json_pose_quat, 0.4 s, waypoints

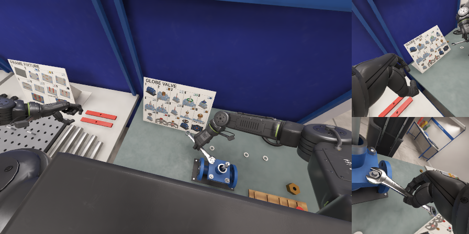R 352 -59 139, -5 4 -100, -70 71 6, 12, tips 12 26 104, 20 50 106, 6 52 105, -8 36 47, -18 35 43. L 301 482 319, 0 -40 -92, -93 33 -14, 15, tips 14 -20 90, 14 -59 92, 6 -36 62, -8 -34 55, -18 -33 50. Base. Head 13 59. Camera 118 18 796, 50 11 -86, 22 -98 0
{"right": {"position": [0.352, -0.059, 0.139], "rotation": [0.016, 0.379, -0.925, -0.028], "gripper": 0.012, "thumb": [0.012, 0.026, 0.104], "index": [0.020, 0.050, 0.106], "middle": [0.006, 0.052, 0.105], "ring": [-0.008, 0.036, 0.047], "little": [-0.018, 0.035, 0.043]}, "left": {"position": [0.301, 0.482, 0.319], "rotation": [0.114, 0.556, -0.806, 0.168], "gripper": 0.015, "thumb": [0.014, -0.020, 0.090], "index": [0.014, -0.059, 0.092], "middle": [0.006, -0.036, 0.062], "ring": [-0.008, -0.034, 0.055], "little": [-0.018, -0.033, 0.050]}, "base": [0.000, 0.000, 0.000], "head": [0.218, 1.032]}

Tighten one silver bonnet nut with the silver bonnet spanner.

{"right": {"position": [0.363, -0.069, 0.139], "rotation": [0.012, 0.312, -0.949, -0.028], "gripper": 0.000, "thumb": [0.017, 0.050, 0.095], "index": [0.016, 0.033, 0.098], "middle": [0.005, 0.039, 0.099], "ring": [-0.008, 0.035, 0.048], "little": [-0.018, 0.034, 0.043]}, "left": {"rotation": [0.114, 0.556, -0.806, 0.167], "thumb": [0.014, -0.019, 0.091], "index": [0.014, -0.060, 0.092], "middle": [0.006, -0.037, 0.062], "little": [-0.018, -0.033, 0.049]}, "base": [0.000, 0.001, 0.000]}
